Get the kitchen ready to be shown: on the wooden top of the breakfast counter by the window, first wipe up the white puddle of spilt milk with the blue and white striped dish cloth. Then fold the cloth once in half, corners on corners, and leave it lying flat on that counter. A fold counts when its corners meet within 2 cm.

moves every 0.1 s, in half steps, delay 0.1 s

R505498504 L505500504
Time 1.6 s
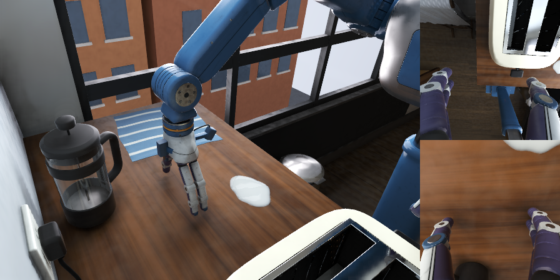C534 R487614370500600500556500417126t500425646i512574647m488574647e547508410 L573563292500600500444500583126t500575645i512426647m488426647e638467336

R500492506499508497500
R501486518497522492500
R500482526496532490500
R500484532496534490500
R500486537496534490500
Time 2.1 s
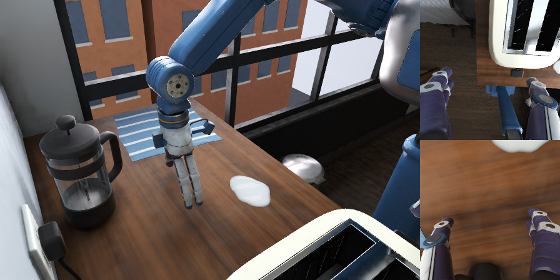C534 R486611373506600497540495409126t500425646i512574647m488574647e545507413 L573563293501600500444500583126t500575645i512426647m488426647e638467336

R500488541496534488500
R498488542496534488500
R496488542496534490500
R497488544496534490500
R496490546497532490500
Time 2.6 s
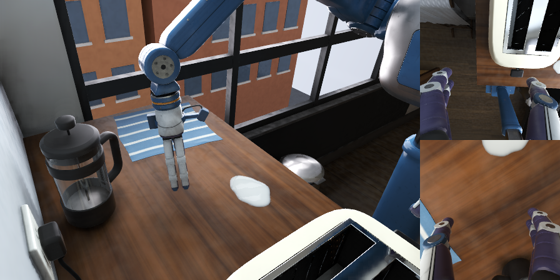C534 R485608383514598489508488401126t500425646i512574647m488574647e541505423 L573563293501600500444500583126t500575645i512426647m488426647e638467336

R496490546498534488500
R496490546496534488500
R496492548496534490500
R496494548497534490500
R497494549497532490500
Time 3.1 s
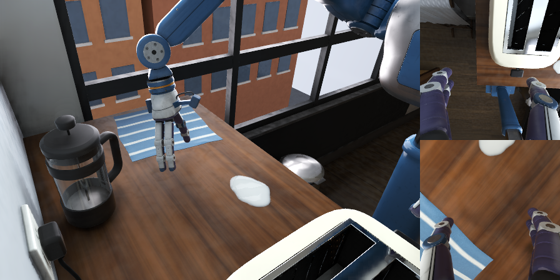C534 R483607395520596480475485404126t500425646i512574647m488574647e537504435 L573563293501600500444500583126t500575645i512426647m488426647e638467336

R497494549496534490500
R496494548496534490500
R497496549498534488500
R497498549498534488500
R498498547496534488500
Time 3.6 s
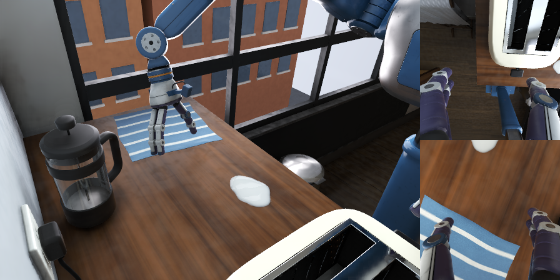C534 R481606406522593470445486418126t500425646i512574647m488574647e535504448 L573563293501600500444500583126t500575645i512426647m488426647e638467336

R499498545496534490500
R499500545497534490500
R500502543498534488500
R499504539498534488500
R499506534497534490500
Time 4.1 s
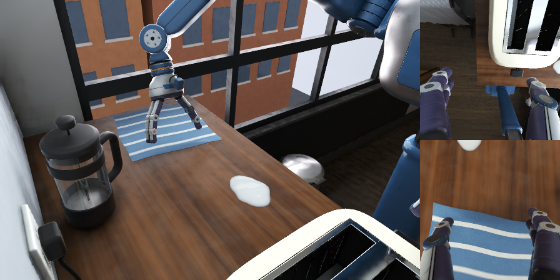C534 R479607416521589459420491440126t500425646i512574647m488574647e535506461 L573563293501600500444500583126t500575645i512426647m488426647e638467336

R501508530497532490500
R504504523497524492500
R505500515500514496500
hold
R506496507
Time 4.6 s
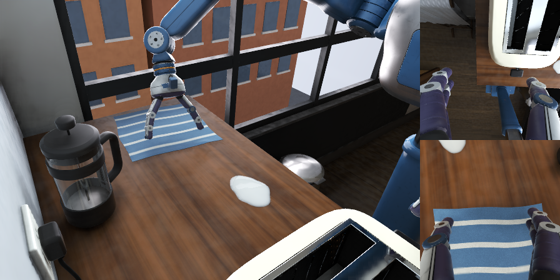C534 R478609421517586453409495458126t500425646i512574647m488574647e535509468 L573563293501600500444500583126t500575645i512426647m488426647e638467336

hold
hold
hold
hold
hold
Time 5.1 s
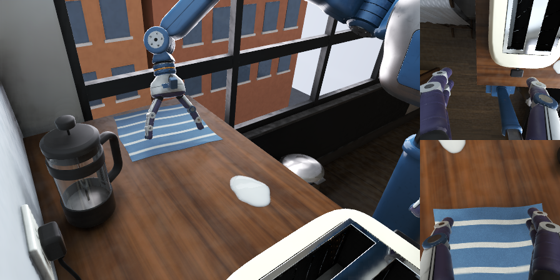C534 R479609420517586453409496458126t500425646i512574647m488574647e535509468 L573563293501600500444500583126t500575645i512426647m488426647e638467336

R508494507
hold
hold
hold
R507506505
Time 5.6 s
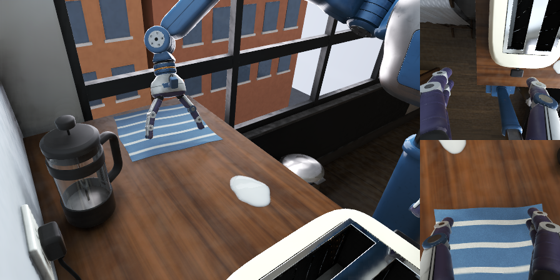C534 R479608420517586453409495458126t500425646i512574647m488574647e535508468 L573563293501600500444500583126t500575645i512426647m488426647e638467336

R508520501
R510528497
R510532497
R507524499
R505512504
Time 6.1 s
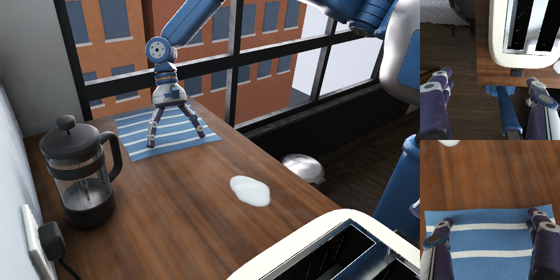C534 R480615419518586453409496458126t500425646i512574647m488574647e534511465 L573563293501600500444500583126t500575645i512426647m488426647e638467336

R506506507
R508506507
hold
hold
hold
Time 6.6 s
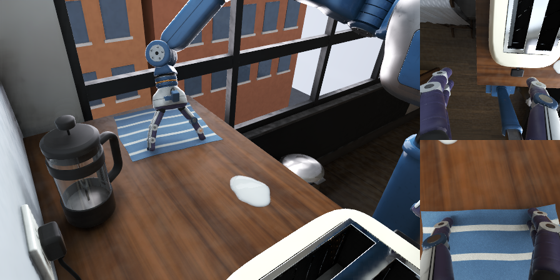C534 R480617418518586453409496458126t500425645i512574647m488575646e533513463 L574563293500600500444500583126t500575645i512426647m488426647e638467336

R519504497499500502500
R540506477499496502500
R554506464499494502500
R560506458501494503500t500502501m500498501 L503498499
R560506458501494503500t500503501
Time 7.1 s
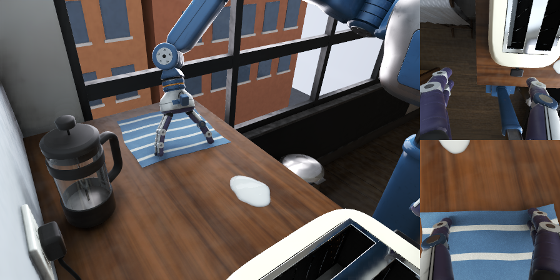C534 R486617413519586453411496455126t500423645i512574647m488575646e534509462 L574563293500600500444500583126t500575645i512426647m488426647e638467336

R558506459499494502500
R558506459497494501500t500504502
R558506459497494501500m500498501
R560506458499494502500
R558506459499494502500t500505502
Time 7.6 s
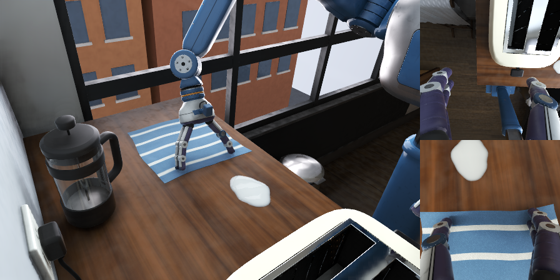C534 R502617399522587456414496449126t500423645i512574647m488575646e536503455 L574563293501600500444500583126t500575645i512426647m488426647e638467336

R553506459497496501500m500497501
R551506460497496503500t500505502
R546506462
R542506461497498501500
R537506463
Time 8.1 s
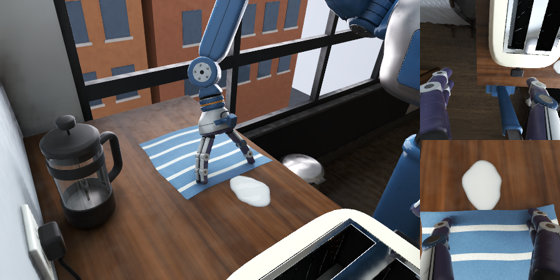C534 R514617388524587457417496445126t500424645i512574647m488574647e539497444 L574563293500600500444500583126t500575645i512426647m488426647e638467336

R532506463t500505502
R530506465
R527506466
R527506466t500506502
R528506464
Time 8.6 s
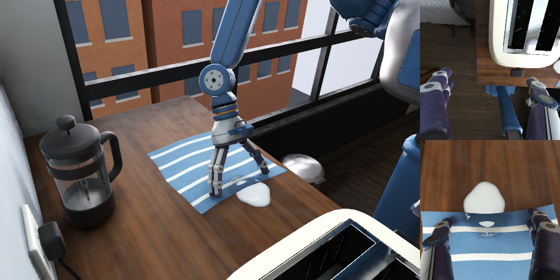C534 R522617378525587457417496444126t500424645i512574647m488574647e543495432 L574563293500600500444500583126t500575645i512426647m488426647e638467336

R528506462
R530506463
R528506464
R527506461
R525506460t500505503
